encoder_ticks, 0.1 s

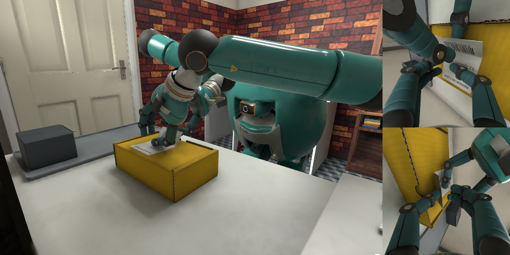R joints 141 44 -99 128 40 -96 121, 554 -11 102, 91 -1 -42, 42 -1 91, 20, tips 0 -20 146, 12 17 147, -12 17 147. L joints 116 51 -63 78 114 -68 -39, 607 -23 87, 0 -64 -77, 0 77 -64, 14, tips 0 15 145, 12 -16 147, -12 -16 146. Torso joints 299. Base. Camera 882 371 252, -69 -66 -30, -69 72 -2
3654,2545,924,3499,2504,952,3423,20,0,-20,146,12,17,147,-12,17,147,3370,2628,1327,2938,3341,1269,1601,14,0,15,145,12,-16,147,-12,-16,146,299,0,0,2048

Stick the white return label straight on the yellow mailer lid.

3655,2541,929,3509,2509,939,3429,5,0,-16,145,12,16,147,-12,17,147,3366,2626,1324,2939,3340,1270,1601,27,0,28,148,12,-16,146,-12,-16,147,299,0,0,2048
